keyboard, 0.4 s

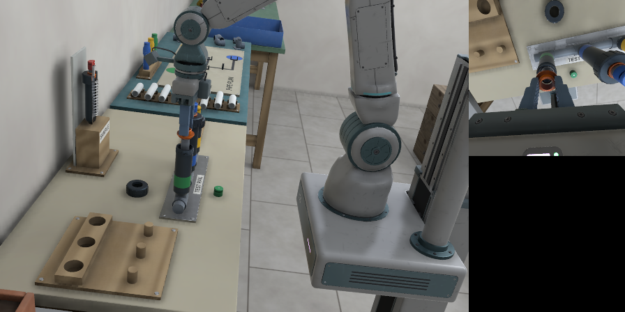R -56 440 1014, 1 100 -1, 15 1 99, 25. Camera 1469, 5 44 90, 99 -12 0

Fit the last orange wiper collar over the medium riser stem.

> d1 f27 x7
